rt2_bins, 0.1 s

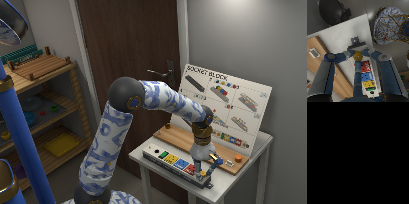R 468 -20 55, -1 0 -100, -85 53 0, 25, tips 0 -20 147, 18 11 147, -18 11 146. Base. Camera -102 -731 934, 41 75 -52, 84 -53 -10

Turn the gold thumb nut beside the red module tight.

0 128 128 128 128 128 128 243 128 129 128 127 128 128 129 128 128 128 128 128
